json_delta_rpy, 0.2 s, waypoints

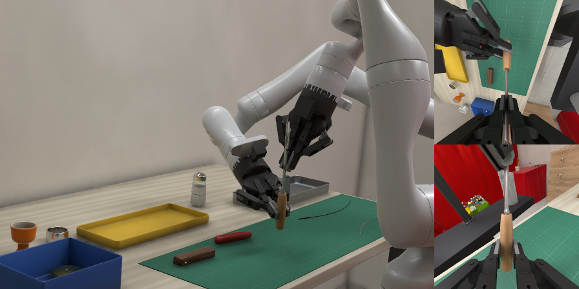R 419 21 98, -76 51 -40, 63 74 -25, 18. L 380 73 218, 24 32 -91, -97 8 -23, 5. Camera -153 1389 501, 46 -87 -18, -87 -48 7

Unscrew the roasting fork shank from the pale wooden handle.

{"right": {"position": {"x": 0.1, "y": 0.0, "z": -0.5}, "rotation": {"roll": 0.0, "pitch": 0.0, "yaw": 0.1}, "grip": 0.00}, "left": {"position": {"x": 7.4, "y": 1.4, "z": 0.4}, "rotation": {"roll": -2.3, "pitch": 10.5, "yaw": 20.2}, "grip": 0.00}}
